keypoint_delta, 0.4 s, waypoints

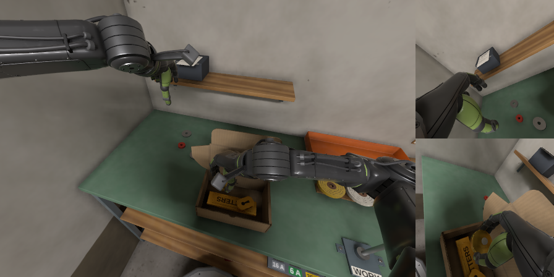R 42 435 266, -7 100 -4, -48 0 88, 50, tips 15 14 124, 24 78 125, 6 79 125, -10 42 56, -22 42 51. L -112 224 447, 1 95 30, -5 30 -95, 75, tips 15 -2 124, 24 -91 125, 6 -92 125, -10 -40 66, -21 -39 60. Base. Camera 594, 0 69 72, 100 0 0

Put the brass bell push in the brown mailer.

R493590504509500517524502491t501515498i499492499m500492499r500500501l501499501 L500500500500499505499502496t500501500i500500500m500500500r500500500l500500500 B500500500
